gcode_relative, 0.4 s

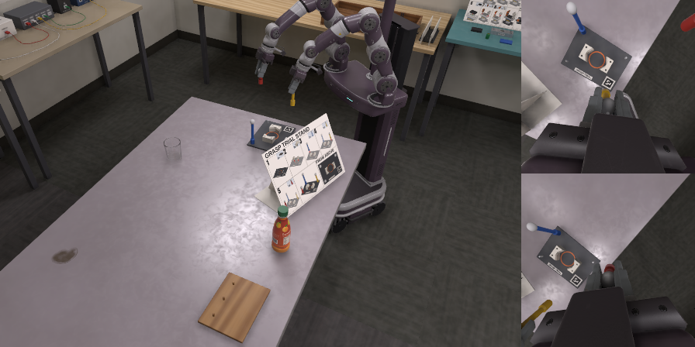R 517 -228 269, 32 -2 -95, -5 -100 0, 23. L 444 -30 261, 29 -17 -94, -54 -84 -1, 23. Base. Camera 1464 1490 1341, -36 -65 -67, -88 48 1

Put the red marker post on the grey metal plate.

T1 G91 G1 X47.3 Y-59.5 Z-58.0 A0.0 B-0.7 C-7.2 S0.0
T2 G91 G1 X37.8 Y-68.0 Z-49.2 A-0.2 B0.1 C-9.0 S0.3
